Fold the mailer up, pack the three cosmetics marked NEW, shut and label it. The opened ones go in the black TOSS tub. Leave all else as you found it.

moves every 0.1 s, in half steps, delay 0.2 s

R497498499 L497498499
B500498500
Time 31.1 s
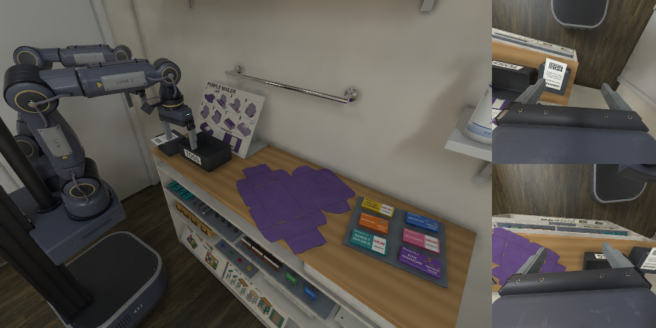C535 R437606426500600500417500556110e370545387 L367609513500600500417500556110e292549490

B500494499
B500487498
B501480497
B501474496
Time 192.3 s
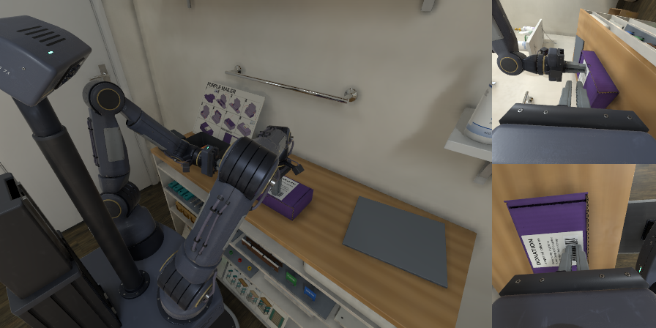C535 R518652412503600504434505425008e496569339 L482635424592517464484599506009e391562419

hold
hold
R500468496 L493490504500500500540
R502432492498500501540 L487484510500500500540
R512414477500500500540 L483478510500500500540
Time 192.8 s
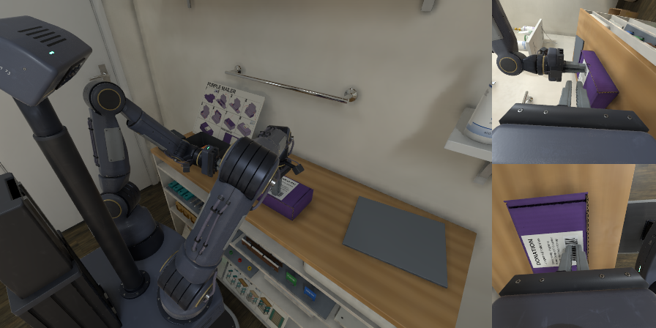C535 R518652412502600503434504425008e496569339 L483635424592517464484599506009e391562419

R524424457500500500540 L484480511501500502540
R535440439500500500540 L485480511502500499540
R542452431500500500540 L485480511502500499540
R543460430500500500540 L486480512500500500540
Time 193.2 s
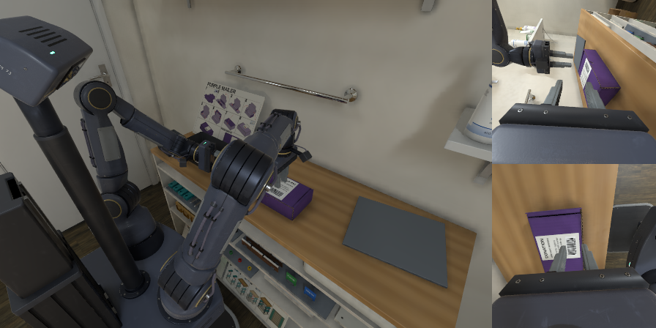C535 R522635406502600503434504425036e493567333 L479630427591518464484598507051e384561419

R541462427500500500540 L484480511500500500537
R541464427500500500538 L485482511
R538464433 L487482510
R525478459 L492488507
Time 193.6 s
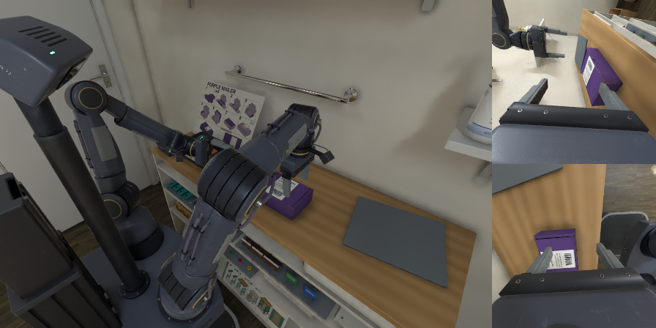C535 R532627390502600503434504425094e489566323 L476626430592517464484598507109e377562419

R509492483 L495496503
hold
hold
hold
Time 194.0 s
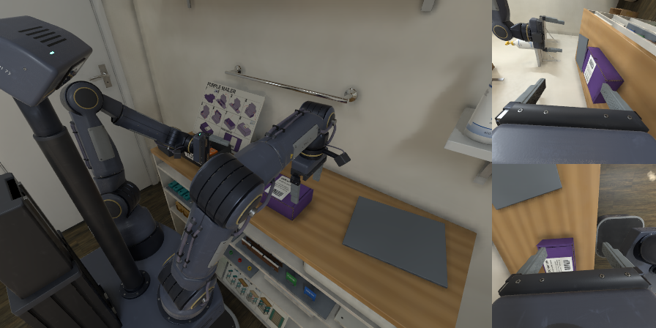C535 R536623383502600503434504425110e487565319 L475625431592517464484598507110e374562418

hold
R497498502
R497500502
hold
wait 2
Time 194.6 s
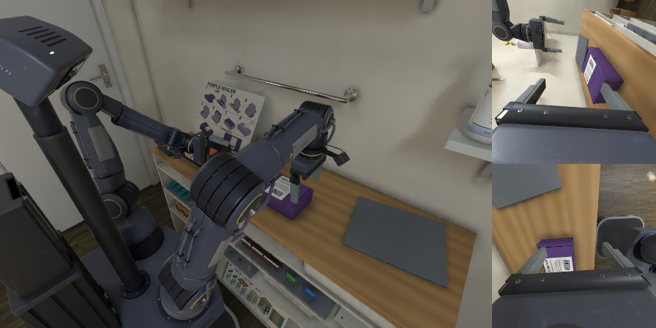C535 R536623383502600503434504425110e487565319 L475625431592517464484598507110e374562418

hold
hold
hold
hold
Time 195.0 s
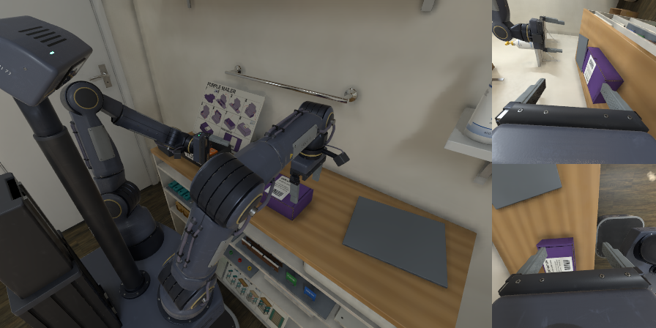C535 R536623383502600503434504425110e487565319 L475625431592517464484598507110e374562418

hold
hold
hold
hold
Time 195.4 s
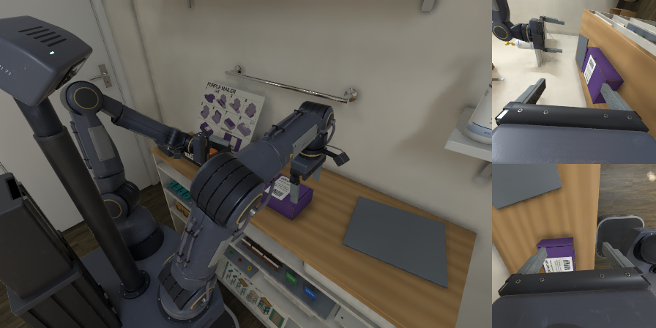C535 R536623383502600503434504425110e487565319 L475625431592517464484598507110e374562418

done
